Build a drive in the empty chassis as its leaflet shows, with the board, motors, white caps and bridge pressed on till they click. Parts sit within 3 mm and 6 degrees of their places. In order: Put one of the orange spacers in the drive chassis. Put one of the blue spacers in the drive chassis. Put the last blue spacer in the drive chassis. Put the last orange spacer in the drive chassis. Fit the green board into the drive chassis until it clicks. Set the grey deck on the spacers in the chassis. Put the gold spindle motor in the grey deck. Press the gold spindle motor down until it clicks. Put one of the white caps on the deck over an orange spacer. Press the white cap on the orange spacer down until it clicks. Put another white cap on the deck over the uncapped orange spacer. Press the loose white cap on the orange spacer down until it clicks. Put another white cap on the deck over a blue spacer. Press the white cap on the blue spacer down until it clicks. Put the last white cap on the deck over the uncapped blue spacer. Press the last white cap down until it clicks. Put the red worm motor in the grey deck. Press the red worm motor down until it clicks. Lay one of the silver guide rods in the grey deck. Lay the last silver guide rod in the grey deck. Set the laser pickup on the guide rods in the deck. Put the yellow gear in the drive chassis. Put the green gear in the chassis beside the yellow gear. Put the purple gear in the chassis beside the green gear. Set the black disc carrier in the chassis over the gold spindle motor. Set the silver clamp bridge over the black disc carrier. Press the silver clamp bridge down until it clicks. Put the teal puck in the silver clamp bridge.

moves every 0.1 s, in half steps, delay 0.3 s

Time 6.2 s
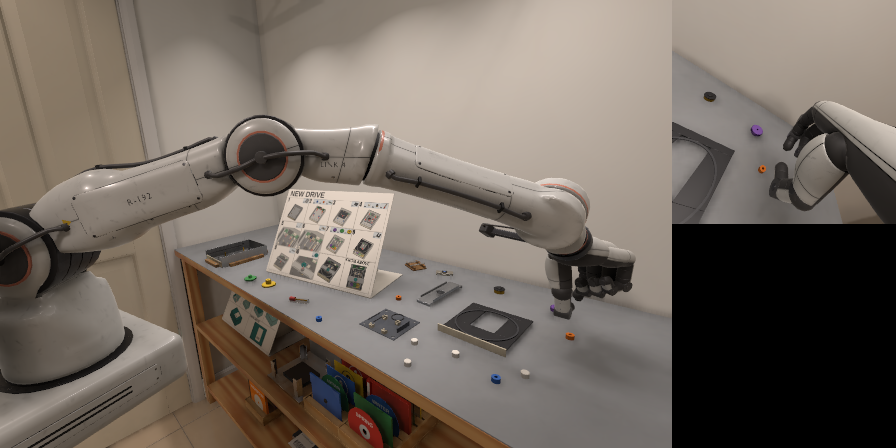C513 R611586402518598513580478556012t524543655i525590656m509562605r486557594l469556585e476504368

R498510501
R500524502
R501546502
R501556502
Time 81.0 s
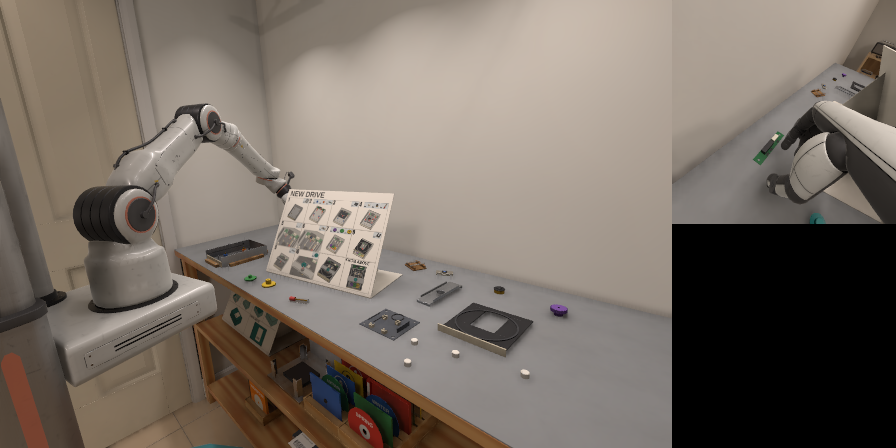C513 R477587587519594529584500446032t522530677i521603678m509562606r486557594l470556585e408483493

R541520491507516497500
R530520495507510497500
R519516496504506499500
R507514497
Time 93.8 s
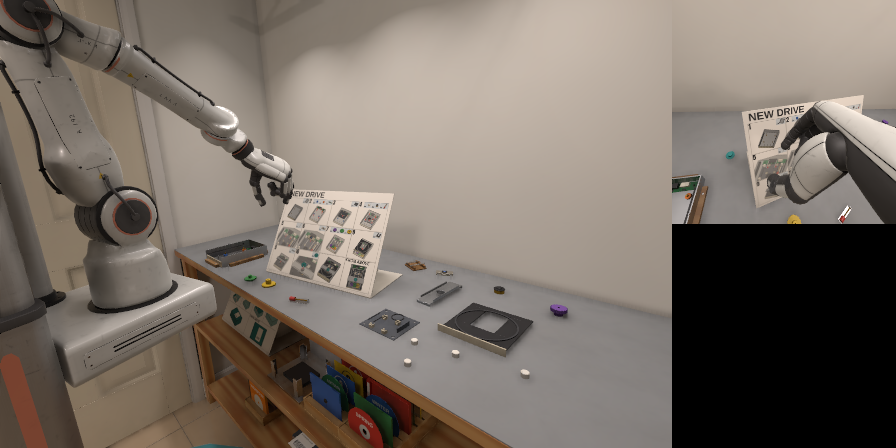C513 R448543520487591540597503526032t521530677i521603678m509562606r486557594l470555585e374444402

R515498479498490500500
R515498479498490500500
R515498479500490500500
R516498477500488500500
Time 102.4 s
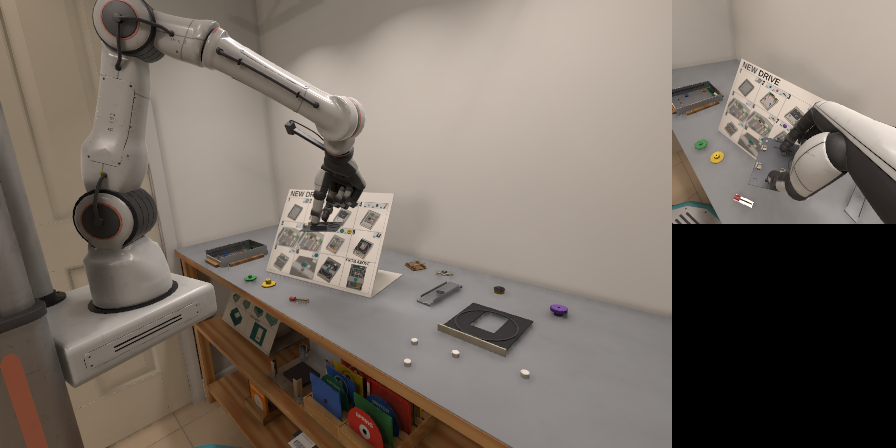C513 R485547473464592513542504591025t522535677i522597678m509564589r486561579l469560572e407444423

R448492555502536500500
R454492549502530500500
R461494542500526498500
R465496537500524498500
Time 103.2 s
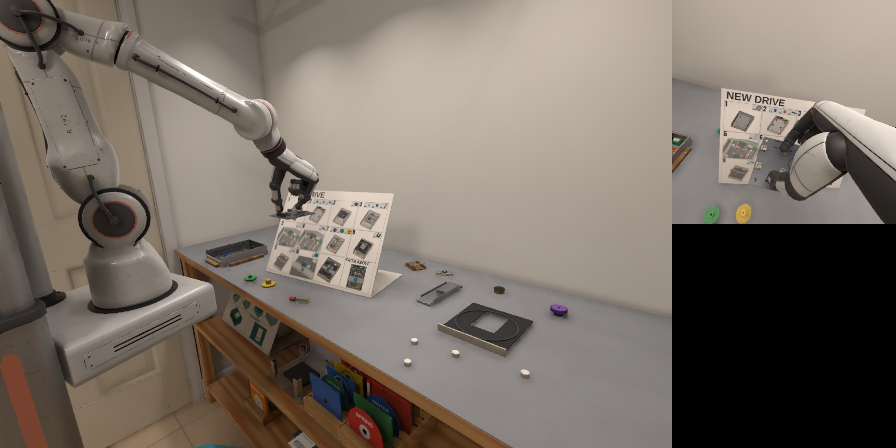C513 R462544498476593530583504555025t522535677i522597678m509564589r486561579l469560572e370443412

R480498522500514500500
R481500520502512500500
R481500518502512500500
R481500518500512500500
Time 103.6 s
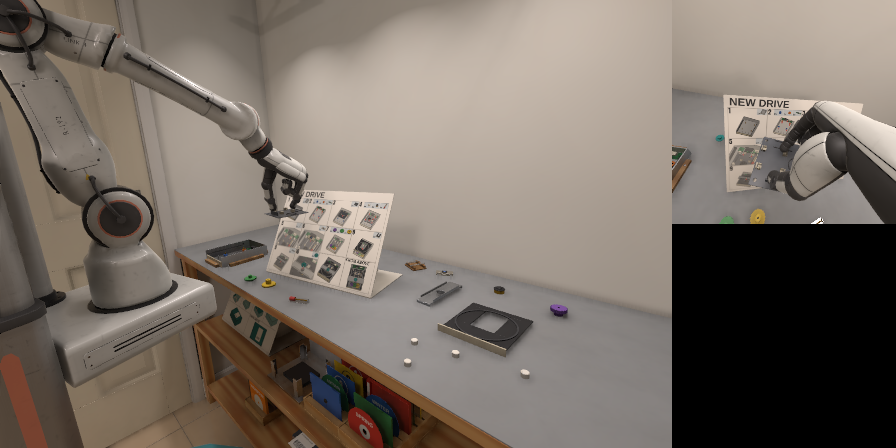C513 R457544504480593532589504545025t522535677i522597678m509564589r486561579l469560572e368444406

R483498519500512500500
R483500519500512502500
R483500519500510502500
R483500521500510500500
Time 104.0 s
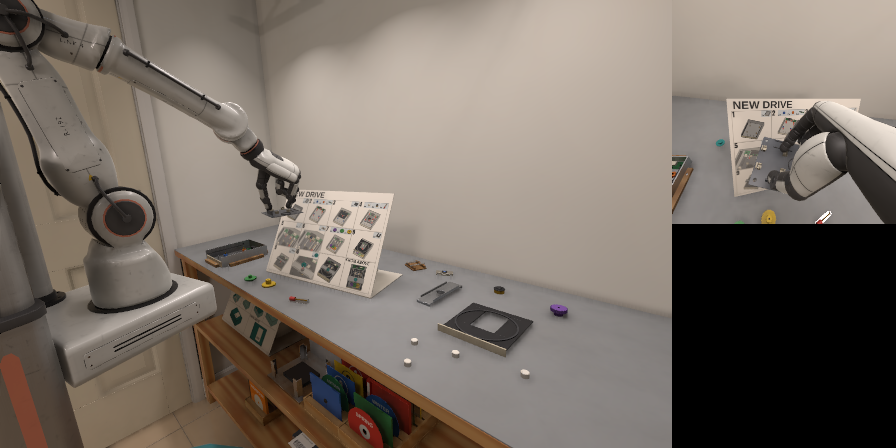C513 R453544508483593534593504536025t522535677i522597678m509564589r486561579l469560572e368445402

R480500522500514500500
R478502524502516500500
R475502527502516500500
R471504528500518500500
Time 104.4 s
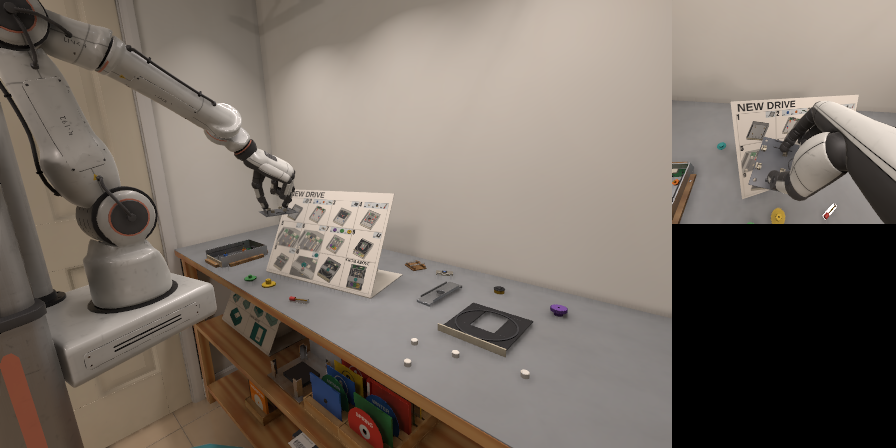C513 R449545512486593535596504528025t522535677i522597678m509564589r486561579l469560572e371445400

R467504535500522502500
R461508542500526502500
R450510556500532500500
R439514566500540500500
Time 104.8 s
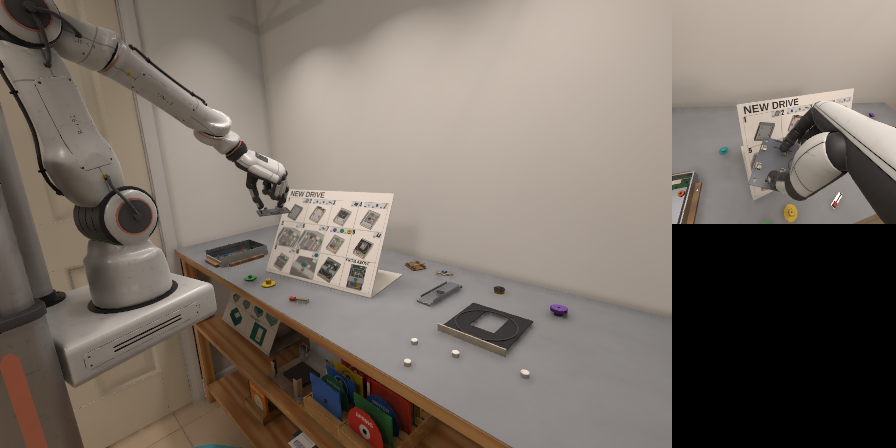C513 R445545517490593537598504517025t522535677i522597678m509564589r486561579l469560572e376444401

R433520577500544500500
R430526580500546502500
R430532578500546502500
R431534574501544502500
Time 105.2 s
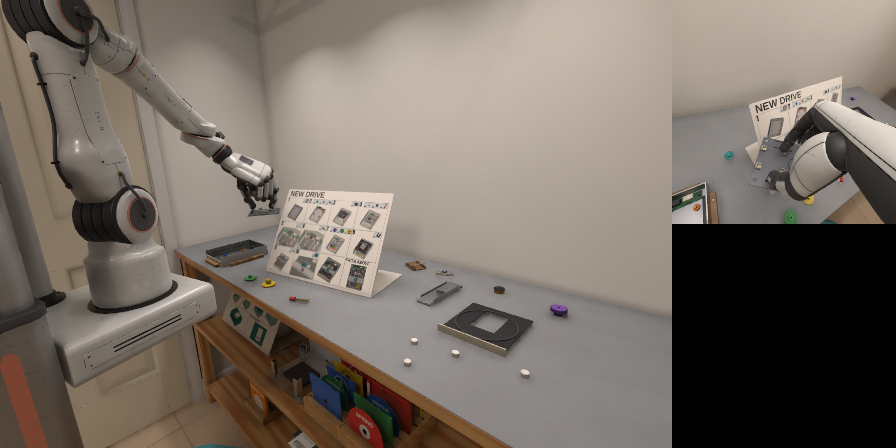C513 R434547529501593537600503491025t522535677i522597678m509564589r486561579l469560572e385441413

R434540573501544504500
R438544572501542504500
R440550570499540504500
R444556565500538502500
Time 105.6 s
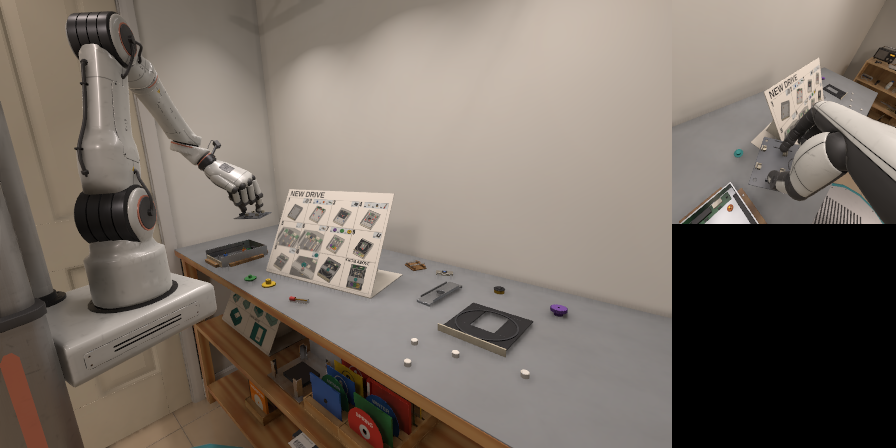C513 R421552544513593535592502461025t522535677i522597678m509564589r486561579l469560572e384444444

R446564561501536502500
R451576558503534505500
R455588553501530504500
R468588538501520502500
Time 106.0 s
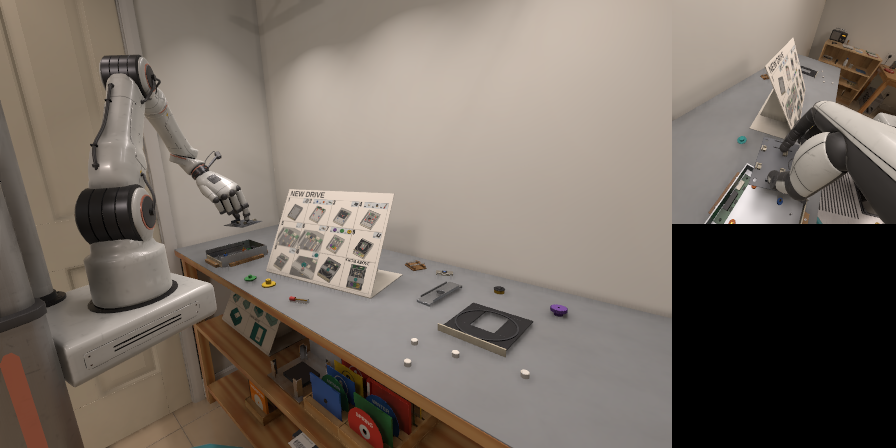C513 R406563561525593528572502431025t522535677i522597678m509564589r486561579l469560572e378458472

R483580521501512502500
R494560509
R500540502503500505500
R502520499
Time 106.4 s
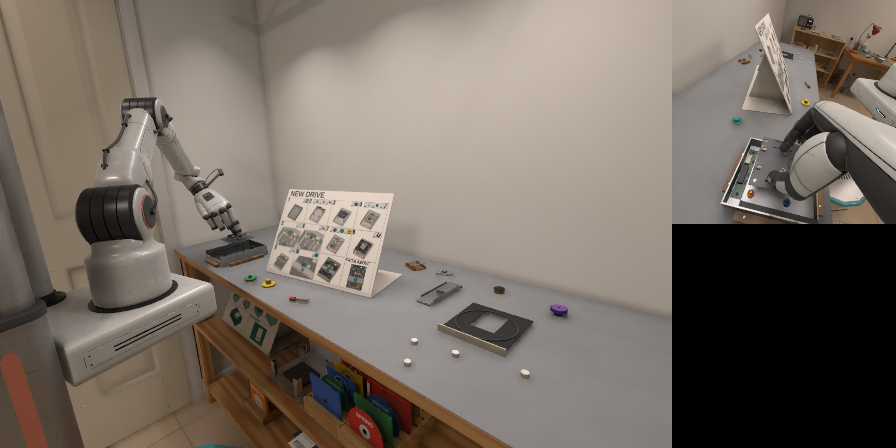C513 R397579571530593522556501417025t522535677i522597678m509564589r486561579l469560572e372479492

hold
hold
hold
hold
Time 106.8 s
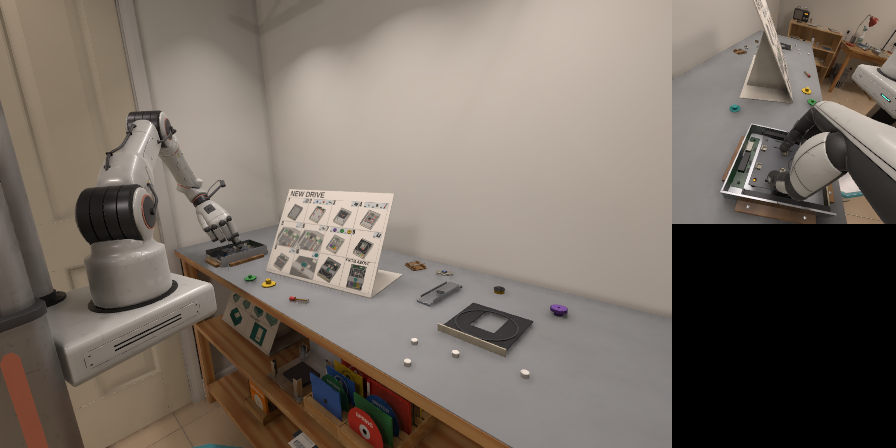C513 R395591573530593522552503415025t522535677i522597678m509564589r486561579l469560572e372484495

hold
R503496497500502500500
hold
R503498497
hold
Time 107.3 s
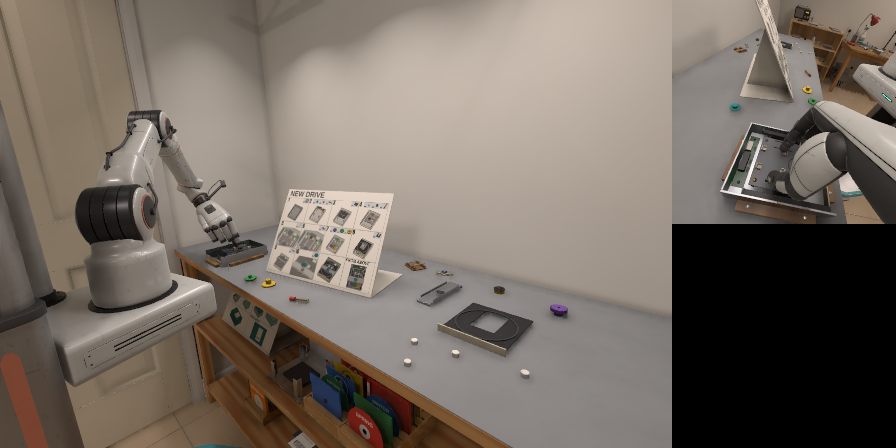C513 R395591573529593522553503415025t522535677i522597678m509564589r486561579l469560572e372484495

hold
hold
R502498499498498500500
R504500499498496500500
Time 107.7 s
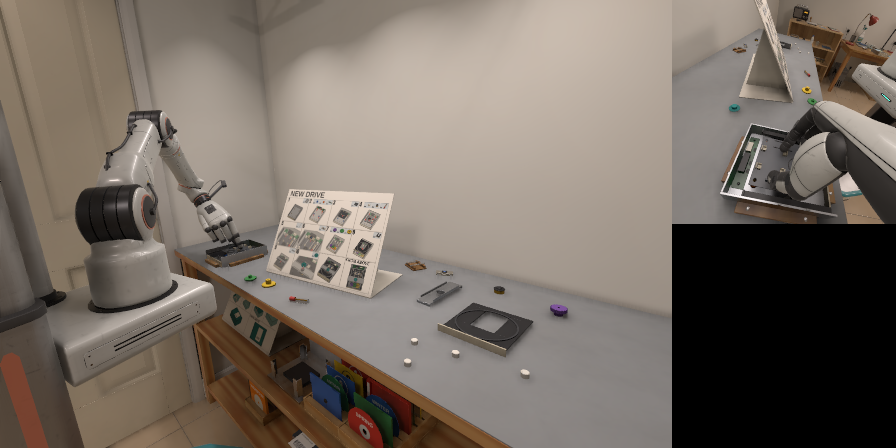C513 R396591573530593521552503415025t522535677i522597678m509564589r486561579l469560572e372484495

R502504499498496500500
R501508496
R501508496
R501508496
R500508498
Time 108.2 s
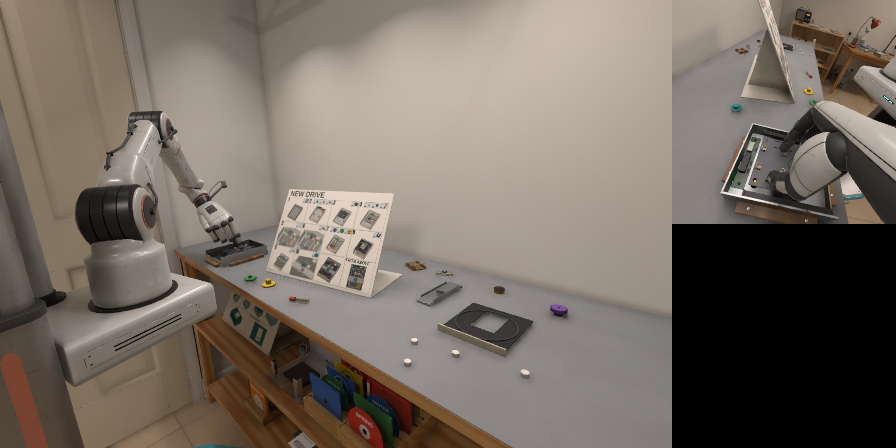C513 R396592573529593521554502416025t522535677i522597678m509564589r486561579l469560572e372485496

R500508498
hold
hold
hold
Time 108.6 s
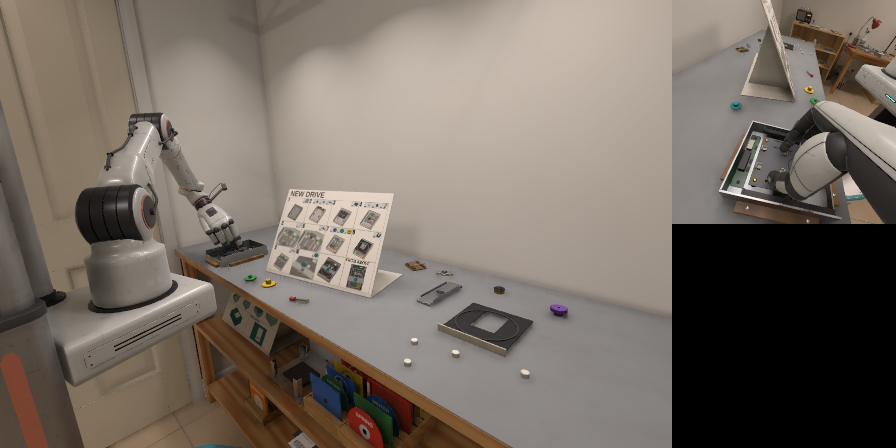C513 R396594573530593521554502416025t522535677i522597678m509564589r486561579l469560572e372486496

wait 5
Rt500516496i502484496m500499502r500499501l501499502
Rt499507498i500493498m500499507r500497506
Rt499499499i500502499m500498511r500497511l501498506
Rt499496500i500505500m500499508r500497511l501497510
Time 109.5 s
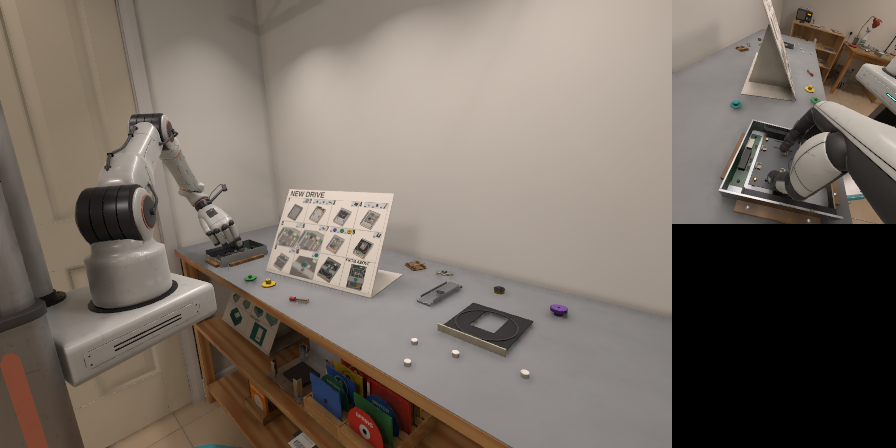C513 R396595573529593521554502416025t523535677i522597678m509564589r486561579l469560572e372486496

Ri500505500
Rt499496500m499500503r500500503l500499506
Rt499497500m499500503r500500502
Rm500500503
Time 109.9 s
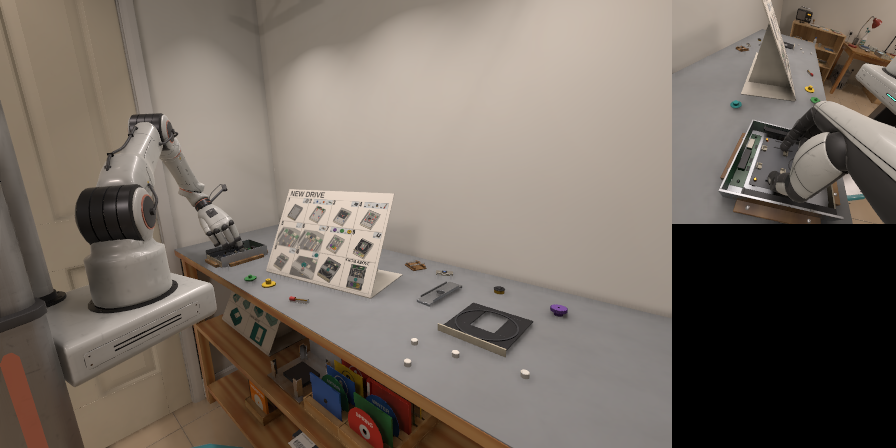C513 R396595573530593521554502416027t522533677i522600678m509562599r486557591l470556581e372486496

Rt500499500m500500503
Rt500501500i500499500m500500503
hold
hold
R501488496
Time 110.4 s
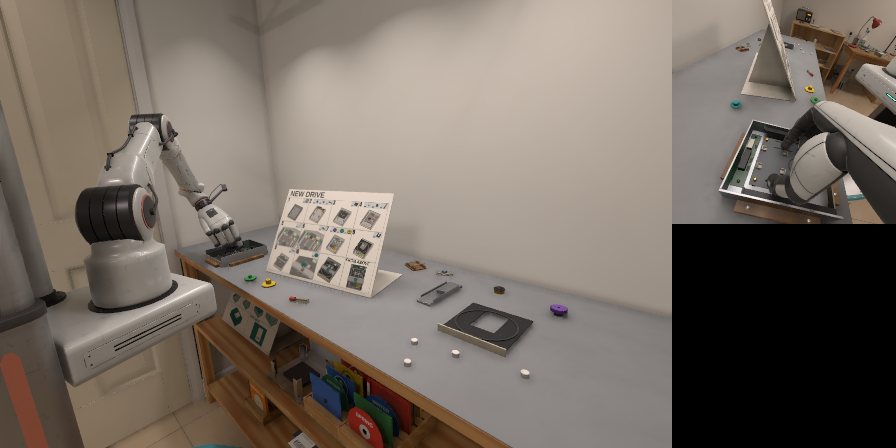C513 R396595573530593521554502416031t521530677i521603678m509562603r486557594l470556585e372486496

R501474496
R500458498
R499452498
R500458498
R500470498
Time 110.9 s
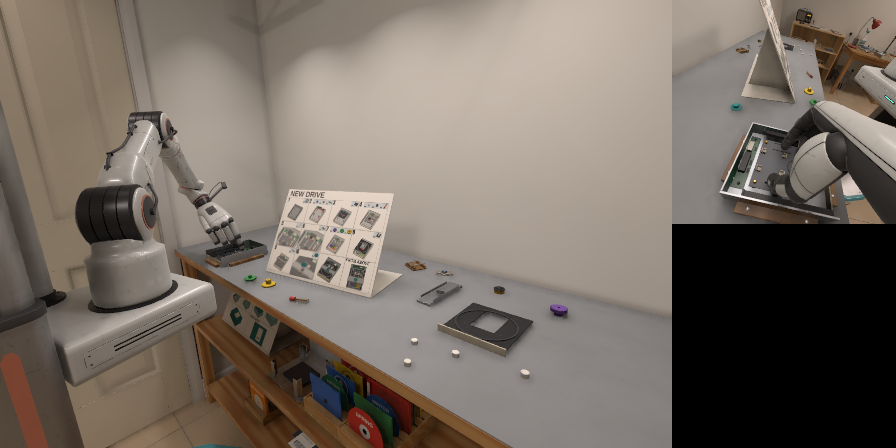C513 R396592573529593521554502416030t521531677i522602678m509562605r486557594l470556585e372485496

R500484498
hold
hold
hold
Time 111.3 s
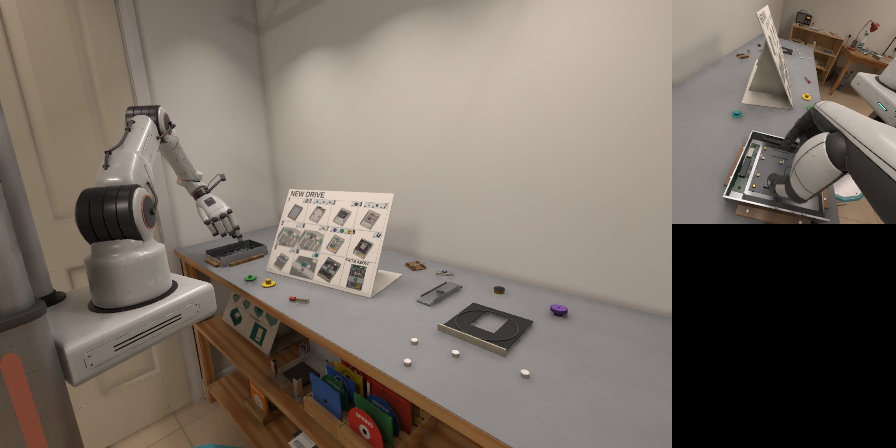C513 R396584573529593521554502416030t521531677i522602678m509562605r486557594l470556585e372481493

B498497500
B491490500
B481479500
B472469500
B466461500
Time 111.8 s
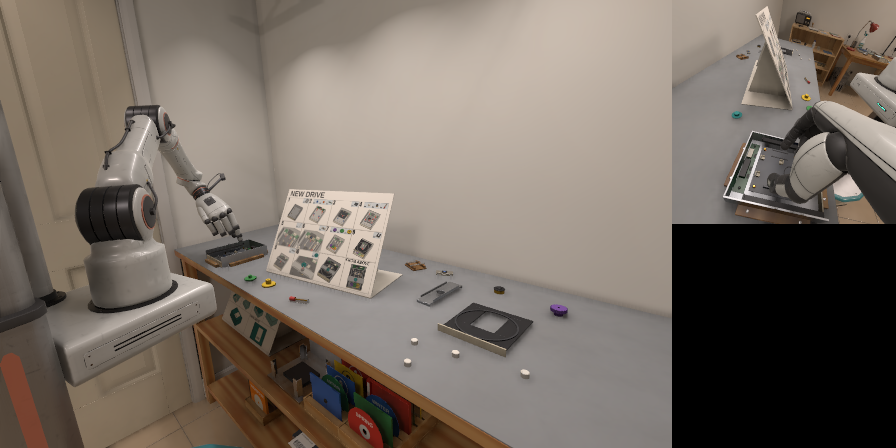C513 R396584573530593521554502416030t521531677i522602678m509562605r486557594l470556585e373481493

B462456501
B461455501
R500498498 B463458500
B467462500
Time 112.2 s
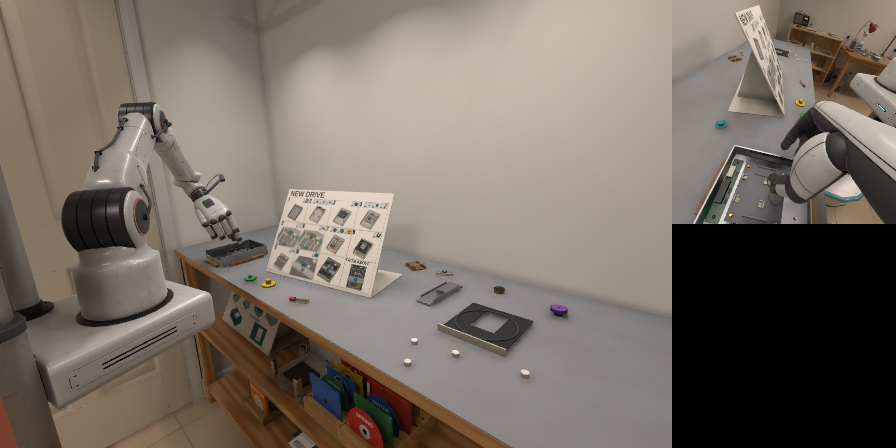C513 R400584557530593520554501416030t521531677i522602678m509562605r486557594l470556585e377481477

B473469500
B482480500
B492491500
hold
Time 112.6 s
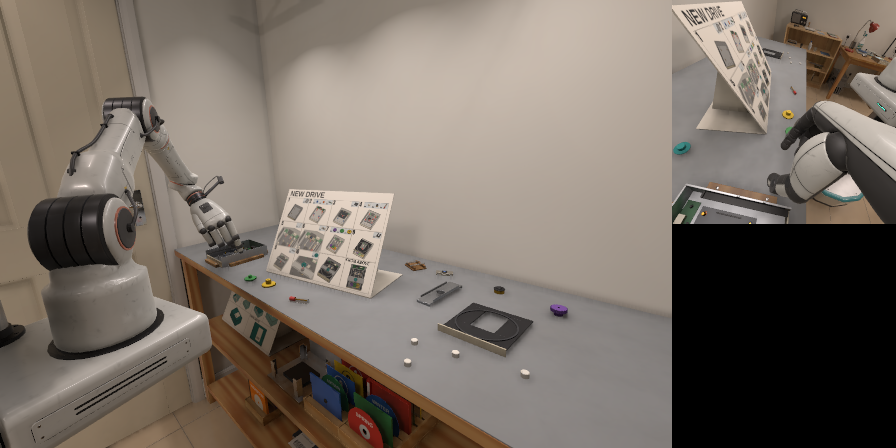C513 R406584536529593521554502416030t521531677i522602678m509562605r486557594l470556585e383481454

hold
hold
hold
hold
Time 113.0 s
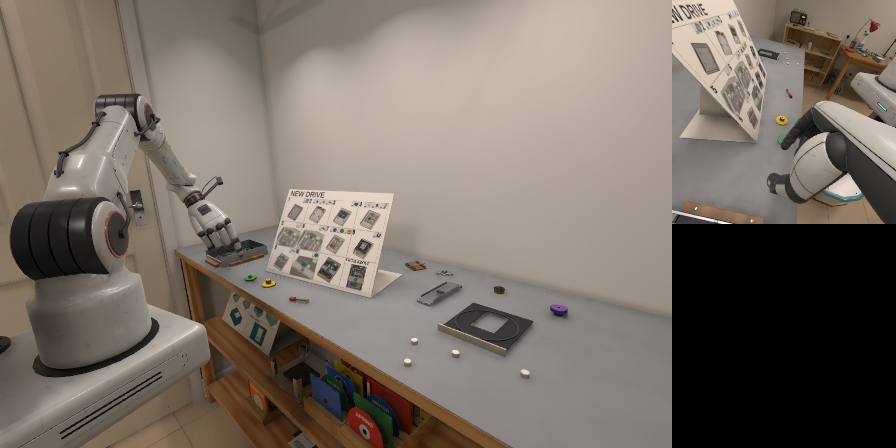C513 R409584526529593521554502416030t521531677i522602678m509562605r486557594l470556585e385481447

Rt500497501i499504501
Rt500485503i499518503
Rt500469502i499533501
Rt500462498i500536497
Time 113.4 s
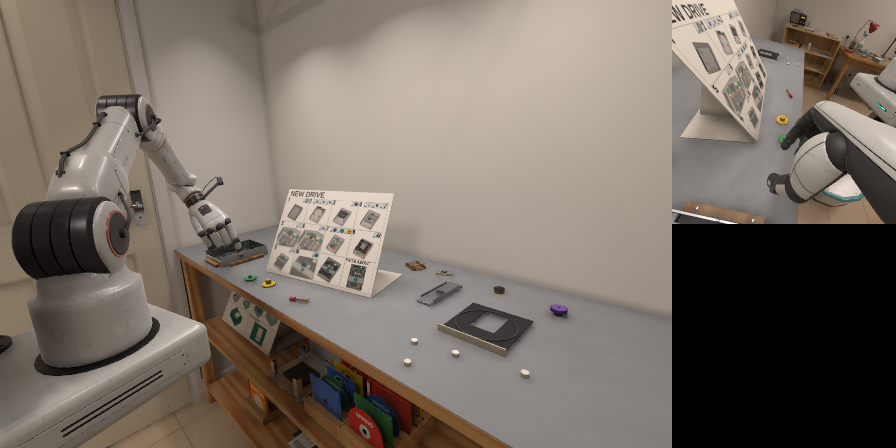C513 R409584526529593521554502416030t521531677i522602678m509562605r486557594l470556585e385481447

Rt500471495i501525495
Rt500485496i501512497
hold
hold
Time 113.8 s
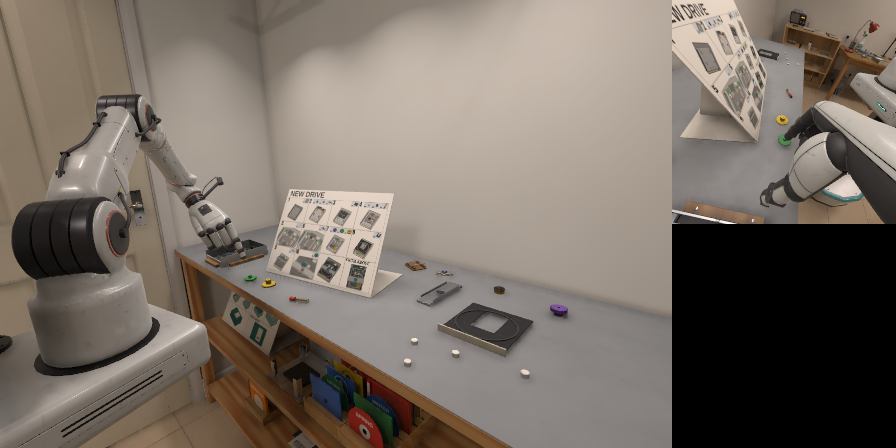C513 R409584526529593521554502416079t521499679i520637679m509562605r486557594l470556585e385481447

hold
hold
hold
hold
hold
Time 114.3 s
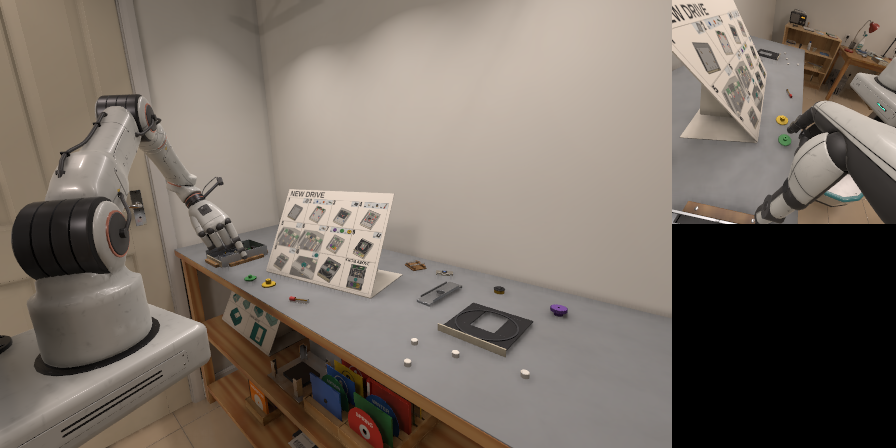C513 R409584526529593521554502416099t521485675i521649676m509562605r486557594l470556585e385481447

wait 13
R509488490500498500500t500507502i500498501
R519480480500496502500t500513502i500493502
R537476464500494502500t500517501i500489501
R555478451498490501500i500488501
R571480435497486503500t500510500i500488500
R586482422495486505500t500511500i500488500
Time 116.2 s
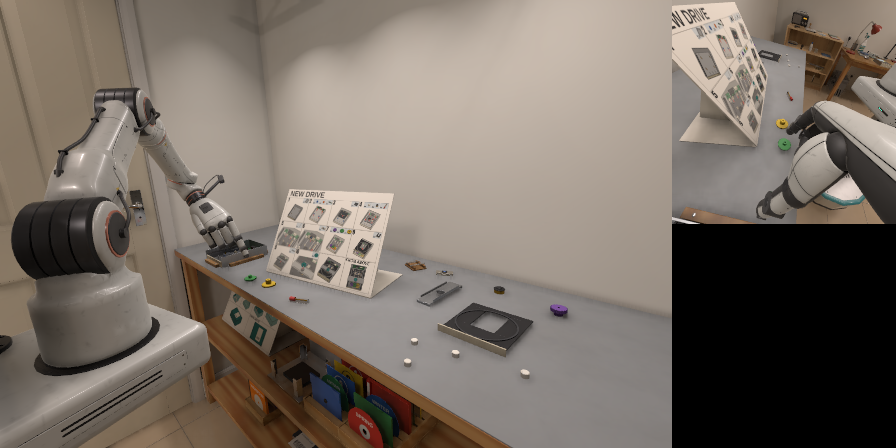C513 R411581524528594521556502417087t521495677i521643678m509562605r486557594l470556585e386478445

R594484417495484505500t500514500i500489500
R595486422495484503500t500511500i500489500
R598488423495484503500t501509497i500488498
R600490425493484503500t500508492i500488493
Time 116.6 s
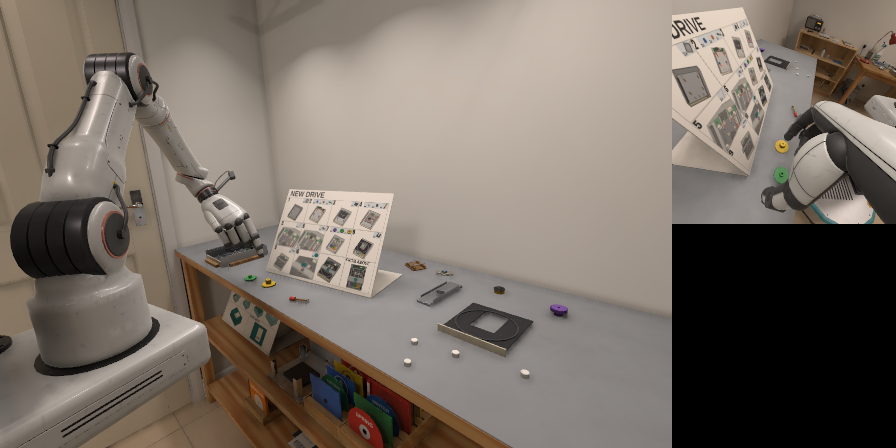C513 R425578512524595522563502422066t521508677i521628678m509562605r486557594l470556585e394464433

R602492425494484501500t501509485i501488484
R603494428494484501500i502489481
R606496433494482501500t500503491i502490487
R609496437494482501500t501507492i501497495
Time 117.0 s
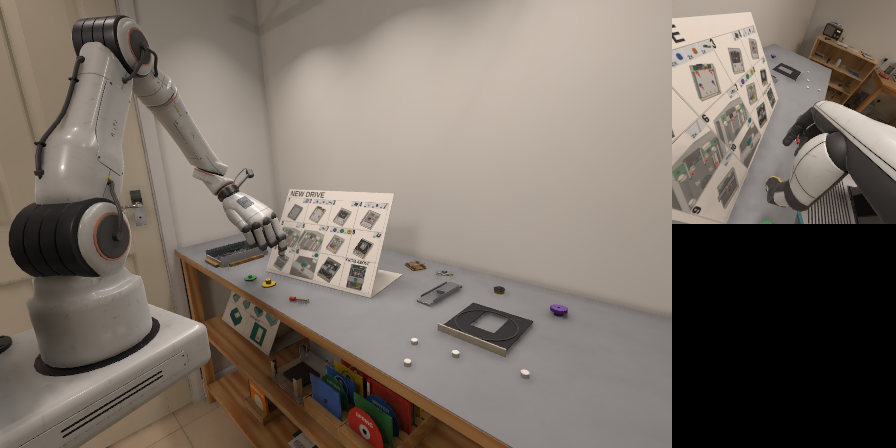C513 R449576494517596522574502433040t522524671i522609673m509562605r486557594l470556585e402453419

R611498440494484501500t501506494i500497500
R612498444494484501500i500497500
R613500447494482501500
R616500451494482499500t500501500
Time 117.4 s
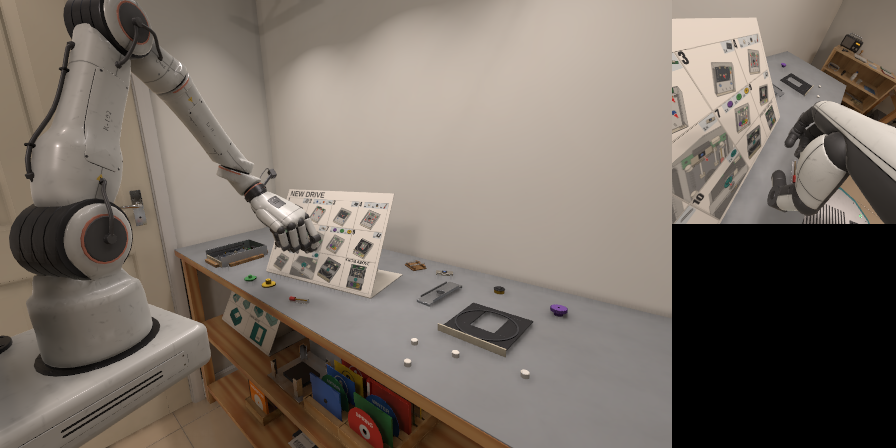C513 R471576480511597520583502444026t523533657i524598656m509562605r486557594l470556585e409448408

R617502456494482499500t500503500
R618502460492484498500t500503499i500498499r500500499l500500499
R621504465492484498500t501502500i500500499r499500500l501500500
R620504469494482499500i500501500
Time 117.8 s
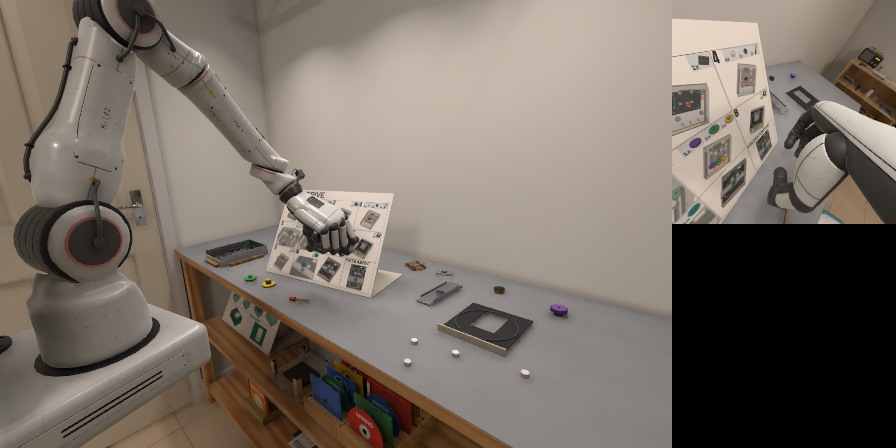C513 R495577470506598518590502456023t523535655i524596657m509562605r486557594l470556585e416447402

R622506471495482497500i500501500
R623506476495484497500
R624510480495484497500
R625510484495482497500
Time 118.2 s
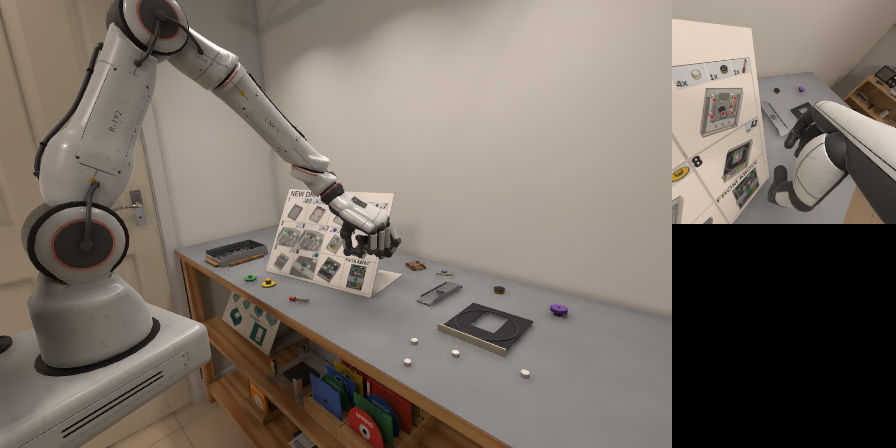C513 R521578463502599514595502469020t524537655i524596656m509562605r485557594l470556585e427450402

R624512488495482497500
R624512490495482497500
R623516494495484497500
R622518496495484495500
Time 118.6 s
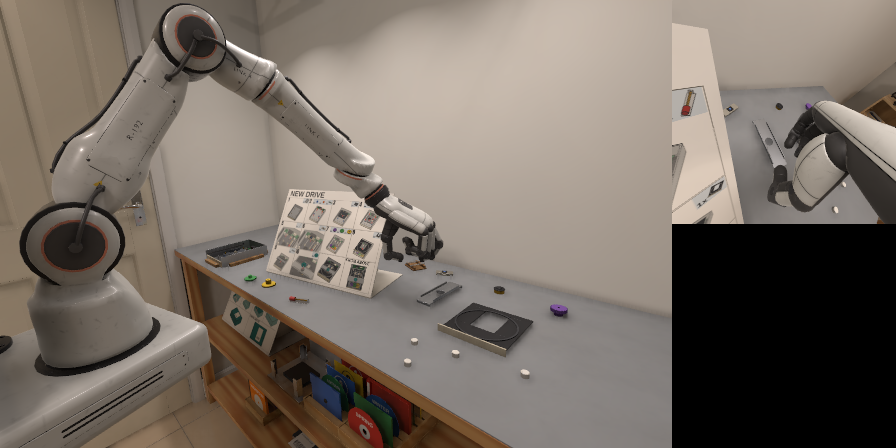C513 R544580459500599510598502480020t524538655i524596656m509562605r485557594l470556585e441458404

R624522498495484495500
R621526502495484495500
R608530503497486495500
R594534504497488495500
